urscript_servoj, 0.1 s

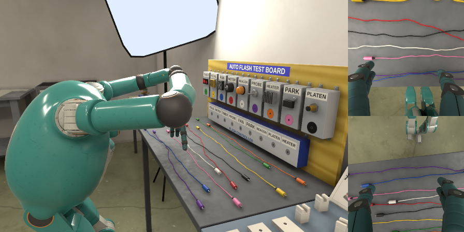R joints 105 68 -61 120 104 -97 -12, 410 -157 130, 0 0 -100, 0 100 0, 126, tips 0 -75 146, 12 74 147, -12 74 147. L joints 101 62 -57 104 -83 103 -24, 485 166 129, 0 0 -100, 0 -100 0, 126, tips 0 75 145, 12 -74 147, -12 -74 147. Torso joints 422. Base. Camera 169 -1026 462, 24 94 -25, 97 -25 -2
servoj([1.8340, 1.1924, -1.0673, 2.1030, 1.8099, -1.6964, -0.2138]) # right
rq_move(0) # right
set_thumb([0.000, -0.075, 0.146]) # right
set_index([0.012, 0.074, 0.147]) # right
set_middle([-0.012, 0.074, 0.147]) # right
servoj([1.7623, 1.0799, -0.9871, 1.8098, -1.4508, 1.7969, -0.4248]) # left
rq_move(0) # left
set_thumb([0.000, 0.075, 0.145]) # left
set_index([0.012, -0.074, 0.147]) # left
set_middle([-0.012, -0.074, 0.147]) # left
set_torso([0.422])
set_base([0.000, 0.000, 0.0000])

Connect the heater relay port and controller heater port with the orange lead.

servoj([1.8351, 1.1908, -1.0674, 2.1034, 1.8104, -1.6967, -0.2115]) # right
servoj([1.7615, 1.0819, -0.9865, 1.8113, -1.4500, 1.7968, -0.4252]) # left
set_base([0.036, -0.031, 0.0201])
